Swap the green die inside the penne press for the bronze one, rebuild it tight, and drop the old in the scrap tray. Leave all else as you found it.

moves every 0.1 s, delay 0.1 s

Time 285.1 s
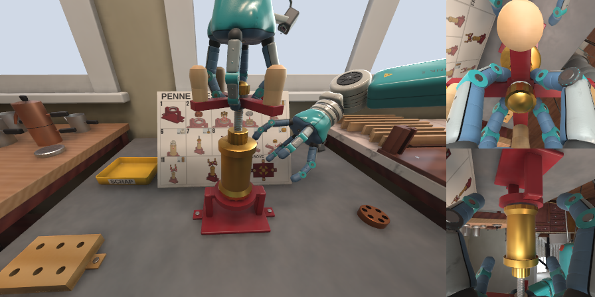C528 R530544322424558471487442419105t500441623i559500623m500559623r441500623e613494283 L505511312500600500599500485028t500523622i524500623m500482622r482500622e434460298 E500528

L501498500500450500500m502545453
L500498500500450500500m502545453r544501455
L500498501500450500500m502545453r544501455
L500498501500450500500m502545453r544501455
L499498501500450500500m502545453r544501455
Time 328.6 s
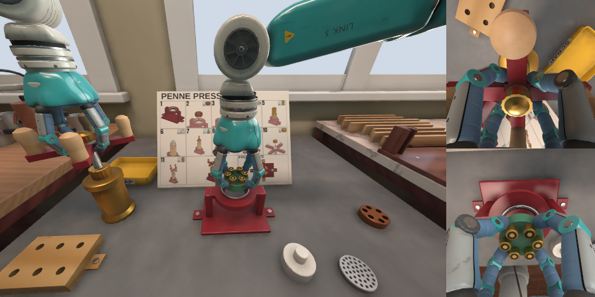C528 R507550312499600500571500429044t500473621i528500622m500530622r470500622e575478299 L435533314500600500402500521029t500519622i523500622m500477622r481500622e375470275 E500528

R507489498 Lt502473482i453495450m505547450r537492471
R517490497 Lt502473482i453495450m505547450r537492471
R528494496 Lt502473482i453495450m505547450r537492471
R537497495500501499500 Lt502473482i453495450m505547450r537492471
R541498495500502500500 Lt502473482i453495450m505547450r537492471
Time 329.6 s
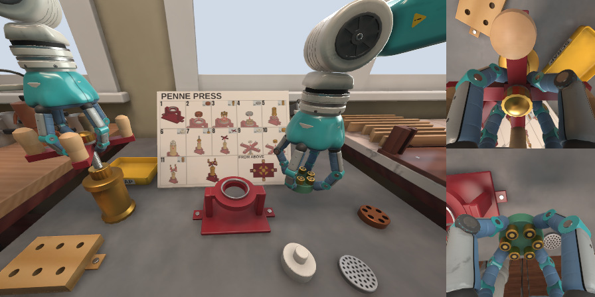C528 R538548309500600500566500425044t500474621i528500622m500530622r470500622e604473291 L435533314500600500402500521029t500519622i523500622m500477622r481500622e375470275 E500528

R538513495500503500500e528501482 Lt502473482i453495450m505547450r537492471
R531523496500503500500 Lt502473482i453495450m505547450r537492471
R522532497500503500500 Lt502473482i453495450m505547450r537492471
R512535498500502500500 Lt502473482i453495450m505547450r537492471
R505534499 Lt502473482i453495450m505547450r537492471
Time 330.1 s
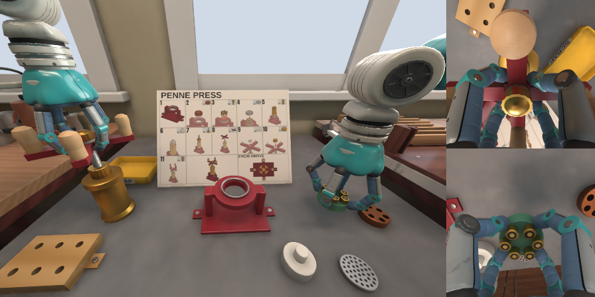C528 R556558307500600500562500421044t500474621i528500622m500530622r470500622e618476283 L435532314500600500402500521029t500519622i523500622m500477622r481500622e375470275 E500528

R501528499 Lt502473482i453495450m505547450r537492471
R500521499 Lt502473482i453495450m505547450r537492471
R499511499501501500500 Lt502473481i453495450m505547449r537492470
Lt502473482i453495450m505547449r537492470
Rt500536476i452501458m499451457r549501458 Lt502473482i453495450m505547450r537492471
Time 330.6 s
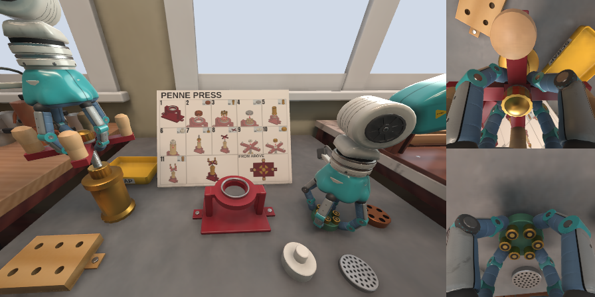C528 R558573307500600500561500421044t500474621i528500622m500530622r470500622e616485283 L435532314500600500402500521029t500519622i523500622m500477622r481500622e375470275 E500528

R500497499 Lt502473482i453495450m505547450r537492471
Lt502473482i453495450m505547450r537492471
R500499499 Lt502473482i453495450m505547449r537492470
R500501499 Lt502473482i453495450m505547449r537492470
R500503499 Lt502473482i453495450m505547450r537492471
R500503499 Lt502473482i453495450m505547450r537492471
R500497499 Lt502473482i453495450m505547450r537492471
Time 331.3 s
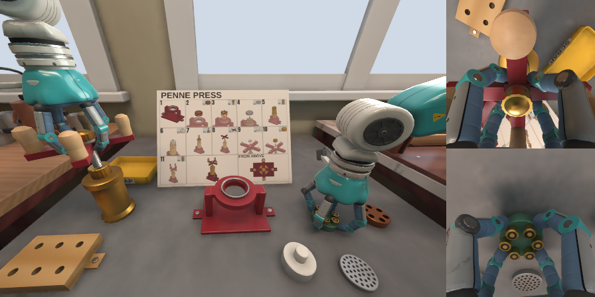C528 R558574307500600500561500421044t500473621i528500622m500530622r470500622e616486283 L435532314500600500402500521029t500519622i523500622m500477622r481500622e375470275 E500528

Ri452501458m499451457r549501458 Lt502473482i453495450m505547450r537492471
R500498499i452501458m499451457r549501458 Lt502473482i453495450m505547449r537492470
Ri452501458m499451457r549501458 Lt502473482i453495450m505547449r537492470
Ri452501458m499451457r549501458 Lt502473481i453495450m505547449r537492470
Ri452501458m499451457r549501458 Lt502473482i453495450m505547450r537492471
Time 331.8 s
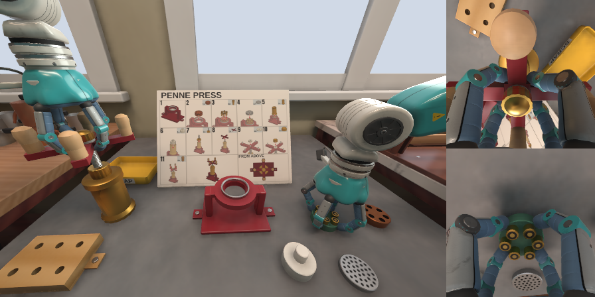C528 R558574307500600500561500421044t500473621i528500622m500530622r471500622e616486283 L435532314500600500402500521029t500519622i523500622m500477622r481500621e375470275 E500528

R500499499t500525487i463501477m499461477r538501477 Lt502473482i453495450m505547450r537492471
Rt500506498i489500497m500489497r511500497 Lt502473482i453495450m505547449r537492470
Rt500499500i501500500m500501500r499500500 Lt502473482i453495450m505547449r537492470
Rt500498500i502500500m500502500r498500500 Lt502473482i453495450m505547450r537492471
Rt500498500i502500500m500503500r498500500 Lt502473482i453495450m505547450r537492471
Rt500496500i506500500m500504500r496500500 Lt502473481i453495450m505547449r537492470
Rt500490500i511500500m500508500r491500500 Lt502473482i453495450m505547449r537492470
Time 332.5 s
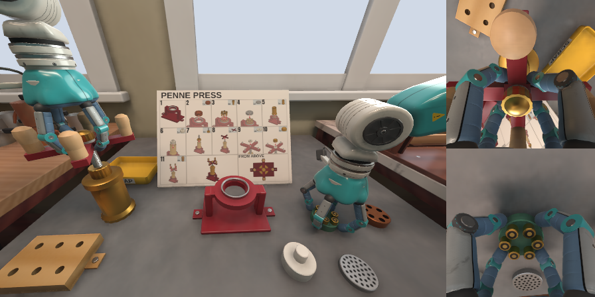C528 R558574307500600500561500421050t500470622i531500623m500533622r467500622e616486283 L435532314500600500402500521029t500519622i523500622m500477622r481500622e375470275 E500528

Rt500491501i509500501m500506501r493500501 Lt502473482i453495450m505547449r537492470
Lt502473482i453495450m505547450r537492471
Ri502500500 Lt502473482i453495450m505547450r537492471
R500495499 Lt502473482i453495450m505547449r537492470
R501485499t500499500 Lt502473482i453495450m505547449r537492470
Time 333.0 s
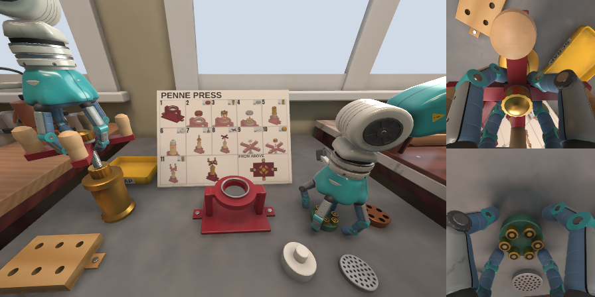C528 R558574307500600500561500421067t500460623i541500623m500540623r460500623e616486283 L435532314500600500402500521029t500519622i523500622m500477622r481500622e375470275 E500528

R503475499500499500500 Lt502473481i453495450m505547449r537492470
R510468499500497500500 Lt502473481i453495450m505547449r537492470
R520469499500495500500 Lt502473482i453495450m505547450r537492471
R533481500500494500500 Lt502473482i453495450m505547449r537492470
R542493501499495500500 Lt502473482i453495450m505547449r537492470
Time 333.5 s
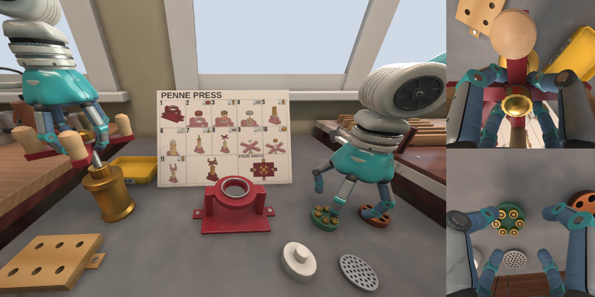C528 R564561307500600500565500424068t500460623i541500623m500540623r460500623e621477280 L435532314500600500402500521029t500519622i523500622m500477622r481500622e375470275 E500528

R544498501499495500500 Lt502473482i453495450m505547450r537492471
R540498501500495500500 Lt502473482i453495450m505547450r537492471
R532498501 Lt502473482i453495450m505547449r537492470
R522499500 Lt502473482i453495450m505547449r537492470
R511499499500500500500e503495496 Lt502473482i453495450m505547449r537492470
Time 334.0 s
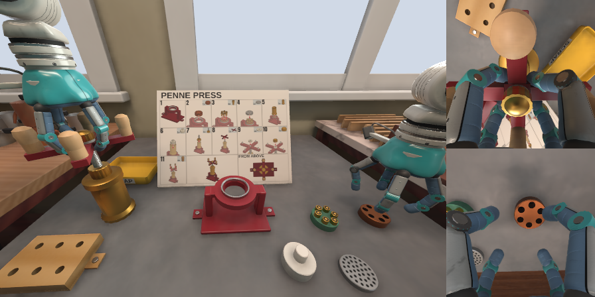C528 R584560308500600500571500429068t500460623i541500623m500540623r460500623e632472268 L435532314500600500402500521029t500519622i523500622m500477622r481500622e375470275 E500528

Lt502473482i453495450m505547450r537492471
Lt502473482i453495450m505547450r537492471
Lt502473482i453495450m505547449r537492470
R501501499500497500500 Lt502473482i453495450m505547449r537492470
R502509500500488500500 Lt502473482i453495450m505547449r537492470
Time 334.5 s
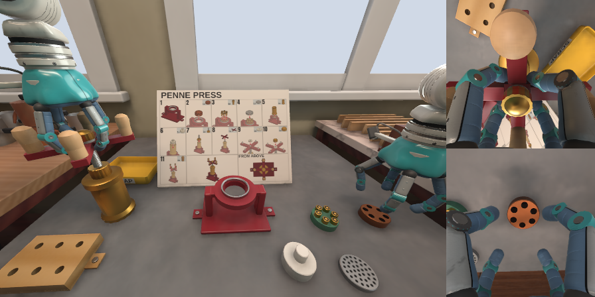C528 R587560308500600500571500430068t500460623i541500623m500540623r460500623e633471267 L435532314500600500402500521029t500519622i523500622m500477622r481500622e375470275 E500528

R502516500500479500500 Lt502473482i453495450m505547450r537492471
R502521500500474500500 Lt502473482i453495450m505547450r537492471
R501523499500475500500 Lt502473482i453495450m505547449r537492470
R501520499500486500500 Lt502473482i453495450m505547449r537492470
R500513499 Lt502473482i453495450m505547449r537492470
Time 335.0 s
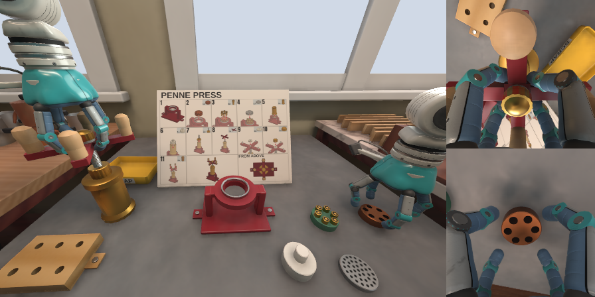C528 R587571308500600499592500462068t500460623i541500623m500540623r460500623e632476269 L435532314500600500402500521029t500519622i523500622m500477622r481500622e375470275 E500528

R500505499 Lt502473481i453495450m505547449r537492470
R500501499 Lt502473481i453495450m505547449r537492470
Lt502473482i453495450m505547449r537492470
Lt502473482i453495450m505547449r537492470
Rt500505500i495500500m500495500r505500500 Lt502473482i453495450m505547449r537492470
Lt502473482i453495450m505547450r537492471
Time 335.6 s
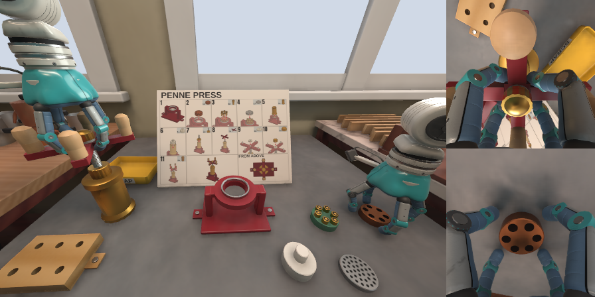C528 R588574308500600499593500462068t500460623i541500623m500540623r460500623e631479269 L435532314500600500402500521029t500519622i523500622m500477622r481500621e375470275 E500528

Rt500505500i495500500m500495500r505500500 Lt502473482i453495450m505547450r537492471
Rt500505500i495500500m500494500r505500500 Lt502473482i453495450m505547449r537492470
Rt500505500i495500500m500494500r505500500 Lt502473482i453495450m505547449r537492470
Rt500505500i495500500m500494500r506500500 Lt502473482i453495450m505547449r537492470
Rt500505500i495500500m500494500r506500500 Lt502473481i453495450m505547449r537492470
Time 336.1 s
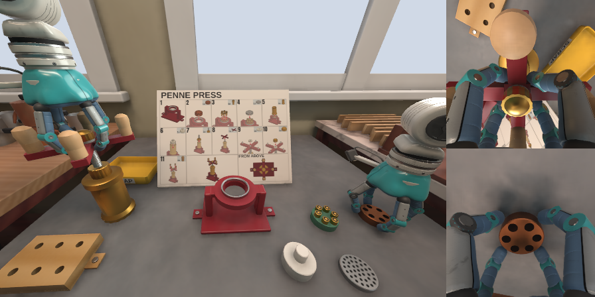C528 R588574308500600499593500462052t500467623i534500623m500533623r466500623e631479269 L435532314500600500402500521029t500519622i523500622m500477622r481500622e375470275 E500528

R500498499t500505500i495500500m500499500r506500500 Lt502473481i453495450m505547449r537492470
Rt500503499i496500499m500494498r505500498 Lt502473482i453495450m505547449r537492470
Rt500518493i474500489m500472488r526500488 Lt502473482i453495450m505547449r537492470
Rt500530483i458500473m500456471r542500472 Lt502473482i453495450m505547449r537492470
Rt500536477i453500464m500452462r547500463 Lt502473482i453495450m505547449r537492470
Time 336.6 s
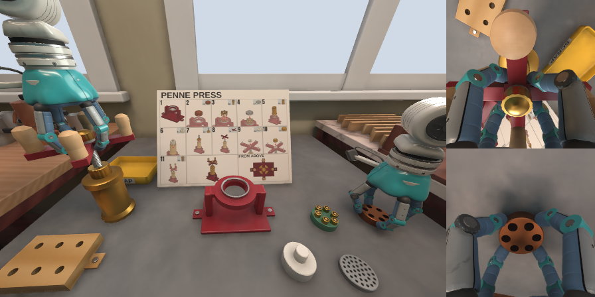C528 R588574308500600499593500462045t500471623i530500623m500529623r471500623e631479269 L435532314500600500402500521029t500519622i523500622m500477622r481500621e375470275 E500528

R500495499r546500464 Lt502473481i453495450m505547449r537492470
R500486499 Lt502473481i453495450m505547449r537492470
R500475499t500534478 Lt502473482i453495450m505547449r537492470
R498462499 Lt502473482i453495450m505547449r537492470
R492455499500502500500 Lt502473482i453495450m505547449r537492470
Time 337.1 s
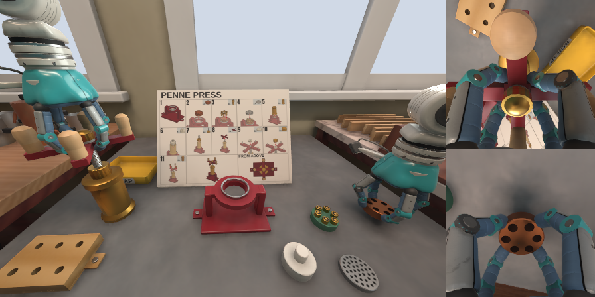C528 R587566308500600499593500462044t500472622i529500622m500529623r472500622e632476268 L435532314500600500402500521029t500519622i523500622m500477622r481500621e375470275 E500528

R480456499500505500500e497479503 Lt502473482i453495450m505547449r537492470e500500500
R468463499500507500500e490484512 Lt502473482i453495450m505547449r537492470
R457476501501508500500e480495523 Lt502473482i453495450m505547449r537492470
R451489501500508500500e473503530 Lt502473481i453495450m505547449r537492470
R448495501500508500500 Lt502473481i453495450m505547449r537492470
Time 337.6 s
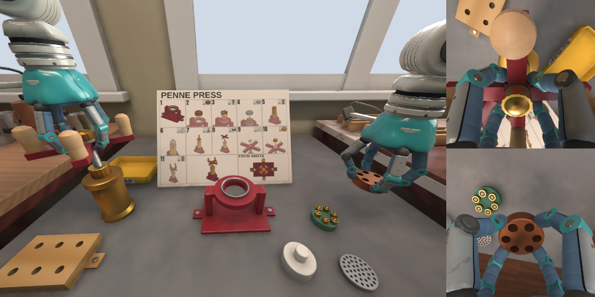C528 R571548309500600500588500452044t500472622i529500622m500529623r472500622e628467272 L435532315500600500402500521029t500519622i523500622m500477622r481500621e375470275 E500528

R448497501501508500500 Lt502473482i453495450m505547449r537492470
R448498501501508500500 Lt502473482i453495450m505547449r537492470
R448498501500507500500 Lt502473482i453495450m505547449r537492470
R448498501500507500500 Lt502473482i453495450m505547449r537492470
R448498501501508500500 Lt502473482i453495450m505547449r537492470
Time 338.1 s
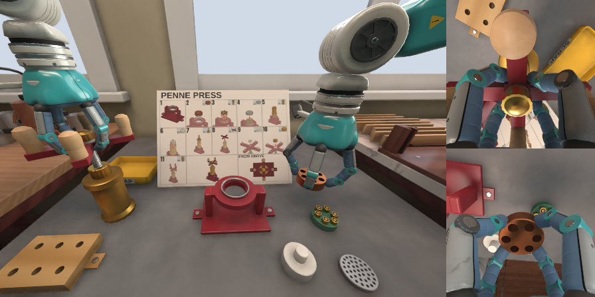C528 R542549310500600499580500440044t500472622i529500622m500529623r472500622e609472289 L435532314500600500402500521029t500519622i523500622m500477622r481500621e375471275 E500528

R447498501501508500500e452503519 Lt502473482i453495450m505547449r537492470
R448498500501507500500e453503515 Lt502473482i453495450m505547449r537492470
R451497501501506500500 Lt502473482i453495450m505547449r537492470
R458499501 Lt502473482i453495450m505547450r537492471
R471504500500501501500 Lt502473482i453495450m505547450r537492471
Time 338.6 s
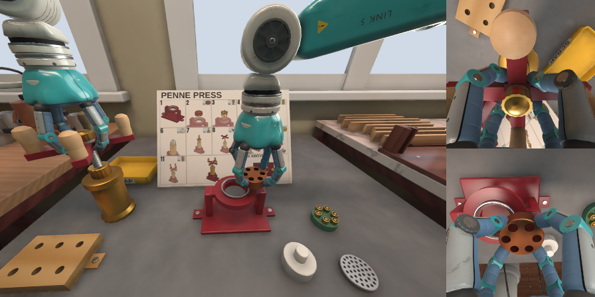C528 R513548312500600500571500430044t500472622i529500622m500529623r472500622e583475298 L435532314500600500402500521029t500519622i523500622m500477622r481500622e375471275 E500528

R485507499 Lt502473482i453495450m505547449r537492470
R495505499 Lt502473482i453495450m505547449r537492470
R499500499 Lt502473482i453495450m505547449r537492470
Lt502473481i453495450m505547449r537492470
Lt502473481i453495450m505547449r537492470
R500498499 Lt502473482i453495450m505547449r537492470
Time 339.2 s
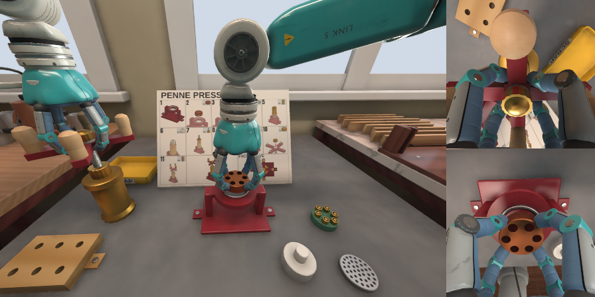C528 R507551312500600499571500429044t500472622i529500622m500529623r472500622e575478299 L435532314500600500402500521029t500519622i523500622m500477622r481500621e375471275 E500528

Lt502473482i453495450m505547449r537492470
R499499499 Lt502473482i453495450m505547449r537492470
R499501499 Lt502473482i453495450m505547449r537492470
R500502499 Lt502473482i453495450m505547449r537492470
R500501499 Lt502473482i453495450m505547450r537492471
R500501499 Lt502473481i453495450m505547449r537492470
R500502499 Lt502473482i453495450m505547449r537492470
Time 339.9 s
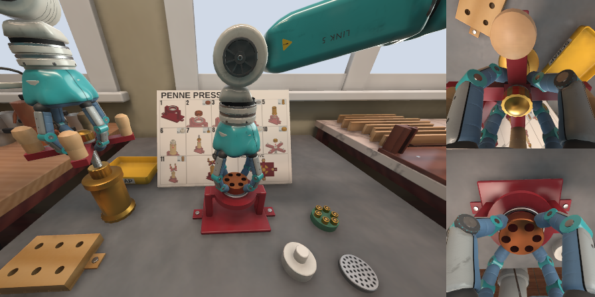C528 R507552312499600500571500430044t500472622i529500622m500529623r472500622e574478299 L435532314500600500402500521029t500519622i523500622m500477622r481500622e375471275 E500528

R500502499 Lt502473482i453495450m505547449r537492470
R500501499 Lt502473482i453495450m505547449r537492470
R501501499 Lt502473482i453495450m505547449r537492470
Lt502473482i453495450m505547449r537492470
Lt502473482i453495450m505547449r537492470
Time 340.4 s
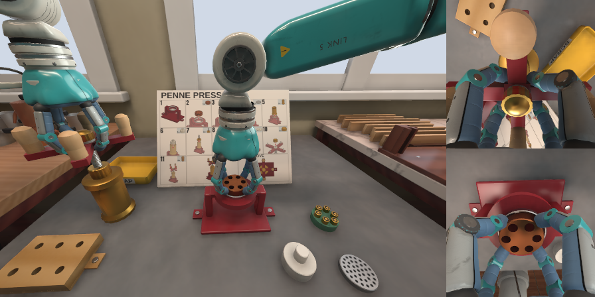C528 R507554312499600500571500430044t500472622i529500622m500529623r472500622e574479299 L435532314500600500402500521029t500519622i523500622m500477622r481500621e375471275 E500528

Lt502473482i453495450m505547450r537492471
Lt502473481i453495450m505547449r537492470
R500498499 Lt502473482i453495450m505547449r537492470
Lt502473482i453495450m505547449r537492470
Lt502473482i453495450m505547449r537492470
Ri454501465r546501465 Lt502473482i453495450m505547449r537492470
Rt500527485i462501477m501460475r538501477 Lt502473482i453495450m505547449r537492470
Rt500510496i485500495m500484495r515500495 Lt502473482i453495450m505547449r537492470
Rt500499500i501500500m500501500r499500500 Lt502473482i453495450m505547449r537492470
R500499499t500498500i502500500m500502500r498500500 Lt502473482i453495450m505547449r537492470
Rt500497500i502500500m500503500r498500500 Lt502473481i453495450m505547449r537492470
Rt500497500i503500500m500503500r497500500 Lt502473481i453495450m505547449r537492470
Rt500493500i506500500m500507500r492500500 Lt502473482i453495450m505547449r537492470
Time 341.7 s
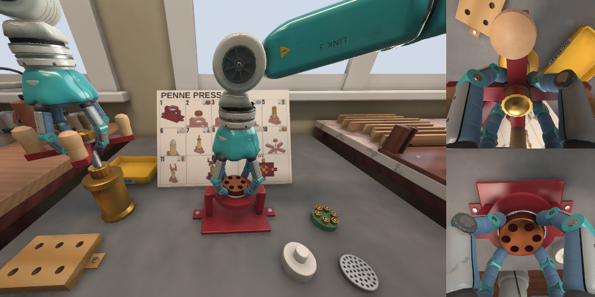C528 R507554312500600500571500430051t500468622i533500623m500533623r469500623e574479299 L435532314500600500402500521029t500519622i523500622m500477622r481500621e375471275 E500528

Rm500506500r493500500 Lt502473482i453495450m505547449r537492470
Rt500496501m500504500 Lt502473482i453495450m505547449r537492470
Rr498500500 Lt502473482i453495450m505547449r537492470
R500497499 Lt502473482i453495450m505547449r537492470
R500491498 Lt502473482i453495450m505547449r537492470
R501485498 Lt502473482i453495450m505547449r537492470
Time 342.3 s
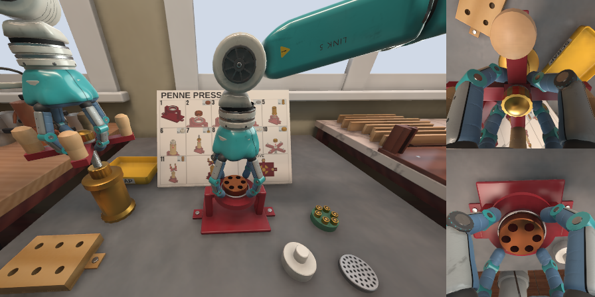C528 R506554312499600500571500430063t500462623i538500623m500538623r462500623e574479299 L435532314500600500402500521029t500519622i523500622m500477622r481500621e375471275 E500528

R501481499 Lt502473481i453495450m505547449r537492470
R500480499 Lt502473481i453495450m505547449r537492470
R500487498 Lt502473482i453495450m505547449r537492470
Lt502473482i453495450m505547449r537492470
R500498499 Lt502473482i453495450m505547449r537492470
